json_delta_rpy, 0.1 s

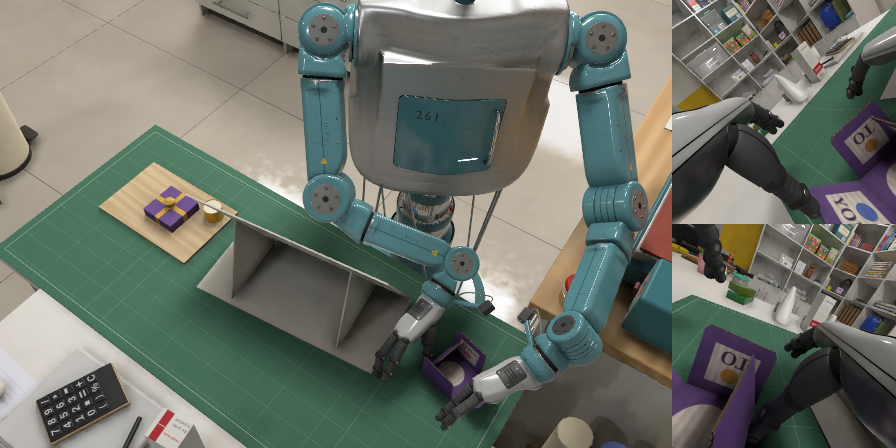R 508 -57 785, 46 -9 -88, 52 -78 35, 96, tips 15 -13 123, 21 106 124, 4 106 125. L 608 43 841, 15 -35 -92, -52 77 -38, 96, tips 14 13 123, 21 -106 124, 4 -106 125. Base. Camera 1065 -150 1916, -62 -5 -78, -7 100 -1

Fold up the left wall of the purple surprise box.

{"right": {"position": {"x": -0.8, "y": -1.0, "z": -0.3}, "rotation": {"roll": 0.9, "pitch": -0.4, "yaw": 0.2}}, "left": {"position": {"x": -9.3, "y": -9.6, "z": 4.1}, "rotation": {"roll": -0.8, "pitch": 1.6, "yaw": -0.8}}}
